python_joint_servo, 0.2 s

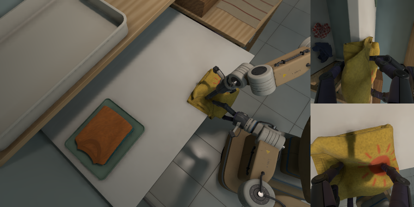R joints 128 -13 -128 53 -76 36 -86, 532 -120 21, 18 -16 -97, -55 -84 3, 94, tips 0 -56 146, 0 55 147. L joints 90 2 -96 106 -51 -81 -35, 513 -45 5, 91 -31 -28, 27 -7 96, 63, tips 0 40 146, 0 -39 147. Torso joints 276. Base. Camera 623 303 826, 18 -31 -93, -93 -35 -6
right.servo_j([2.233, -0.224, -2.237, 0.927, -1.327, 0.634, -1.506])
right.gripper.move(0.094)
right.move_thumb(0.000, -0.056, 0.146)
right.move_index(0.000, 0.055, 0.147)
left.servo_j([1.571, 0.041, -1.677, 1.851, -0.885, -1.420, -0.618])
left.gripper.move(0.063)
left.move_thumb(0.000, 0.040, 0.146)
left.move_index(0.000, -0.039, 0.147)
torso.move(0.276)
base.move(0.000, 0.000, 0.000)

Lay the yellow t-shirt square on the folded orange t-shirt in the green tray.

right.servo_j([2.232, -0.226, -2.240, 0.924, -1.328, 0.637, -1.507])
left.servo_j([1.506, 0.056, -1.591, 1.886, -0.940, -1.466, -0.661])
left.gripper.move(0.057)
left.move_thumb(0.000, 0.036, 0.146)
left.move_index(0.000, -0.032, 0.147)
